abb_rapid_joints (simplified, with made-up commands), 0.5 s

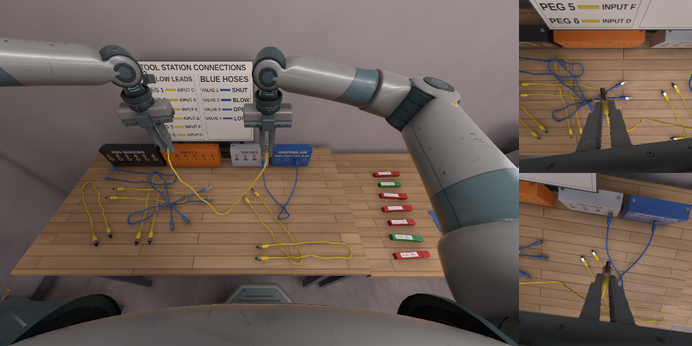R joints 87 19 -81 104 89 -99 84, 555 -23 269, -1 -1 -100, 0 -100 1, 12. L joints 116 50 -122 110 102 -73 61, 571 311 268, 0 -1 -100, 14 -99 1, 12. Torso joints 834. Base. Head 0 52. Camera 132 1 702, 61 0 -79, 0 -100 0
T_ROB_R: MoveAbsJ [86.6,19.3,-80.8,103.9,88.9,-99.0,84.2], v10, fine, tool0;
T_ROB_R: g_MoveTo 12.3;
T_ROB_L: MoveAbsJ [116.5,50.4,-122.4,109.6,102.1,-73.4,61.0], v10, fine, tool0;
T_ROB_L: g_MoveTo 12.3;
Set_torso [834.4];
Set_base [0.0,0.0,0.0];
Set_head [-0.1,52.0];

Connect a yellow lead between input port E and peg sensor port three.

T_ROB_R: MoveAbsJ [88.9,5.8,-82.4,94.9,89.5,-97.5,88.8], v300, fine, tool0;
T_ROB_R: g_MoveTo 0.3;
T_ROB_L: MoveAbsJ [119.0,66.7,-121.8,105.7,99.5,-82.5,35.4], v300, fine, tool0;
T_ROB_L: g_MoveTo 0.3;
Set_base [-0.1,0.0,0.0];
